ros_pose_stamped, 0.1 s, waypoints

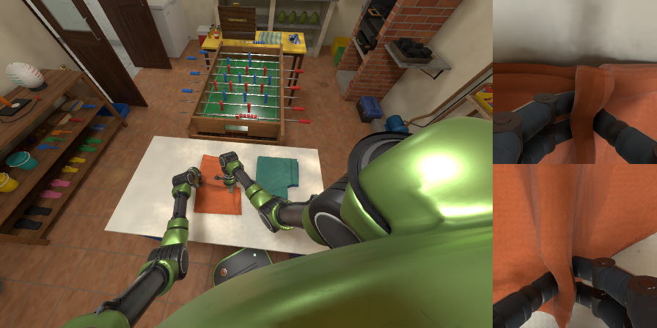R 526 -149 63, 17 -11 -98, 86 -48 20, 4, tips 0 -19 143, 12 3 146, -12 2 146. L 625 26 63, 9 -6 -99, 87 -49 11, 4, tips 0 18 145, 12 -4 147, -12 -3 146. Base. Head -26 57. Camera 113 -46 968, 48 -23 -85, -44 -90 0
right_pose: {position: {x: 0.5262, y: -0.1490, z: 0.0634}, orientation: {x: 0.858, y: 0.504, z: 0.047, w: 0.091}}
right_gripper: {position: 0.0040}
right_thumb: {thumb_x: 0.0000, thumb_y: -0.0188, thumb_z: 0.1434}
right_index: {index_x: 0.0115, index_y: 0.0029, index_z: 0.1456}
right_middle: {middle_x: -0.0115, middle_y: 0.0016, middle_z: 0.1462}
left_pose: {position: {x: 0.6248, y: 0.0257, z: 0.0630}, orientation: {x: 0.862, y: 0.504, z: 0.023, w: 0.049}}
left_gripper: {position: 0.0044}
left_thumb: {thumb_x: 0.0000, thumb_y: 0.0178, thumb_z: 0.1446}
left_index: {index_x: 0.0115, index_y: -0.0043, index_z: 0.1465}
left_middle: {middle_x: -0.0115, middle_y: -0.0033, middle_z: 0.1458}
base: {forward: 0.0000, left: 0.0000, turn_left: 0.000}
head: {pan: -0.450, tilt: 1.000}

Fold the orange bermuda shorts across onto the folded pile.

right_pose: {position: {x: 0.5274, y: -0.1501, z: 0.0765}, orientation: {x: 0.856, y: 0.502, z: 0.057, w: 0.111}}
right_gripper: {position: 0.0000}
right_thumb: {thumb_x: 0.0000, thumb_y: 0.0086, thumb_z: 0.1290}
right_index: {index_x: 0.0115, index_y: -0.0196, index_z: 0.1323}
right_middle: {middle_x: -0.0115, middle_y: -0.0222, middle_z: 0.1310}
left_pose: {position: {x: 0.6263, y: 0.0245, z: 0.0753}, orientation: {x: 0.861, y: 0.504, z: 0.031, w: 0.065}}
left_gripper: {position: 0.0000}
left_thumb: {thumb_x: 0.0000, thumb_y: -0.0133, thumb_z: 0.1276}
left_index: {index_x: 0.0115, index_y: 0.0207, index_z: 0.1315}
left_middle: {middle_x: -0.0115, middle_y: 0.0203, middle_z: 0.1322}
base: {forward: 0.0001, left: -0.0001, turn_left: 0.000}
head: {pan: -0.443, tilt: 0.998}
